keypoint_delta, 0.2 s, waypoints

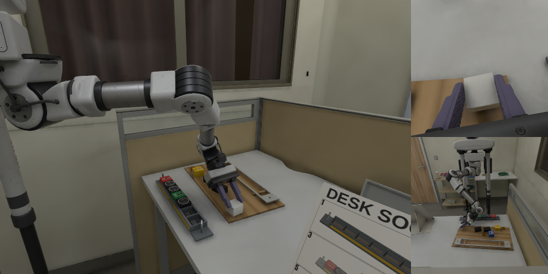R 92 429 656, 40 66 -63, -84 0 -54, 41. Base. Camera 480, 0 29 96, 100 1 0

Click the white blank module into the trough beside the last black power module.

R459460495493499495506500505 B500500500
